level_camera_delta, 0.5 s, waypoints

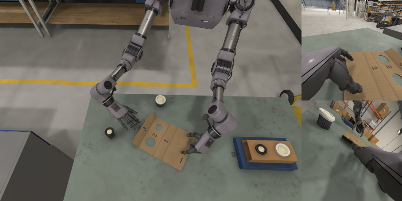R -143 890 464, 17 98 -13, 79 -21 -57, 30, tips 55 104 74, 30 141 100, 5 156 99, -20 145 98, -44 120 88. L 177 840 297, -56 79 25, 33 -7 94, 54, tips 15 0 124, 25 -93 126, 5 -44 74, -11 -40 66, -27 -38 60. Base. Camera 1777, 0 83 55, 100 0 0

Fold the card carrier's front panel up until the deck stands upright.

R491500514500500500501t499500500i500503496m500500500r500500499l499502497 L492500514t500500500i500500499m500500500r500499499l500500500 B509509500
